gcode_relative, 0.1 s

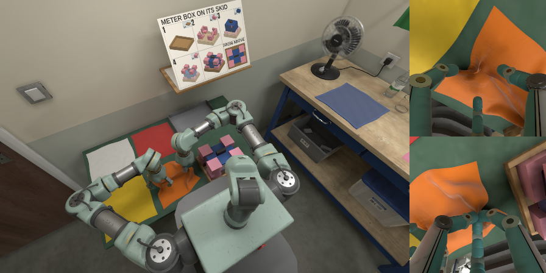R 410 -3 69, 0 0 -100, -86 -51 -1, 0, tips 0 -7 145, 8 4 145, -7 3 145. L 405 145 53, 0 0 -100, 95 -32 0, 70, tips 0 43 147, 37 -21 147, -37 -22 146. Base. Camera -52 143 993, 51 -29 -81, -49 -87 0

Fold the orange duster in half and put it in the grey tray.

T1 G91 G1 X0.4 Y-0.1 Z-2.0 A0.0 B0.0 C0.0 S25.3
T2 G91 G1 X-0.5 Y-0.2 Z-1.0 A0.0 B0.0 C1.7 S70.0
